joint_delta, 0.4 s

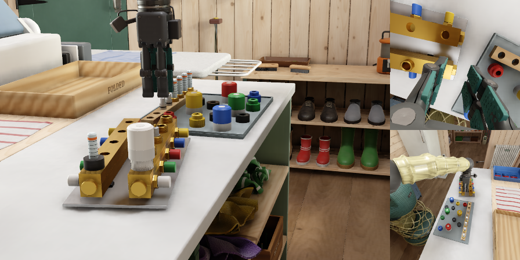R joints 132 12 52 95 -46 -66 60, 718 70 118, -1 1 -100, -2 -100 -1, 36. Torso joints 502. Camera 471 1144 350, 15 -95 -28, -99 -15 -2

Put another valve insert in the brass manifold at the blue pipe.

R512578456530475499477500
